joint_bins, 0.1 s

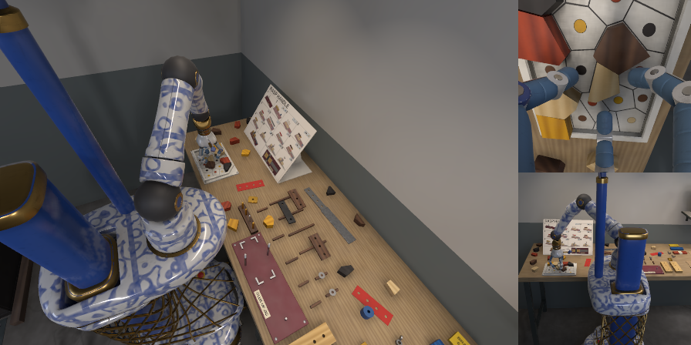R joints -57 49 8 98 -15 32 -78, 291 431 40, 4 0 -100, -89 45 -4, 54, tips 0 -37 147, 30 17 147, -29 17 147. Torso joints 591. Base. Camera 119 -416 842, 32 60 -74, 90 -43 4

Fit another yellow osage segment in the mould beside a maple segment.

136 129 131 122 128 134 120 107 128 128 128 128 128 128 128 128 128 128 128 128 128
